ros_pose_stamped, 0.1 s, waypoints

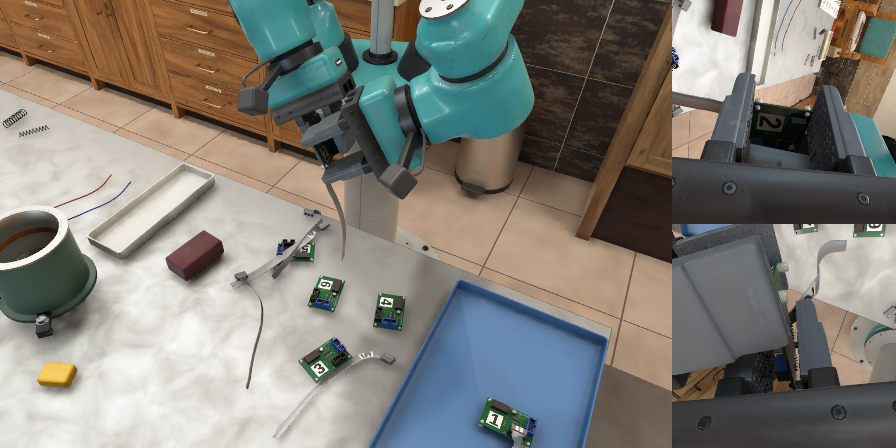R 665 3 1035, 26 46 -85, -2 -88 -48, 19. L 708 0 1051, 5 -87 -49, -13 -49 86, 39. Camera 1184 95 1395, -72 -13 -68, -16 99 -1
right_pose: {position: {x: 0.6645, y: 0.0033, z: 1.0351}, orientation: {x: -0.961, y: 0.043, z: -0.122, w: 0.245}}
right_gripper: {position: 0.0193}
left_pose: {position: {x: 0.7078, y: -0.0002, z: 1.0507}, orientation: {x: 0.861, y: -0.045, z: 0.056, w: 0.504}}
left_gripper: {position: 0.0390}

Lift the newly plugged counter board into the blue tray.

right_pose: {position: {x: 0.6645, y: 0.0028, z: 1.0351}, orientation: {x: -0.961, y: 0.045, z: -0.121, w: 0.244}}
right_gripper: {position: 0.0075}
left_pose: {position: {x: 0.7079, y: 0.0007, z: 1.0508}, orientation: {x: 0.861, y: -0.047, z: 0.060, w: 0.503}}
left_gripper: {position: 0.0259}
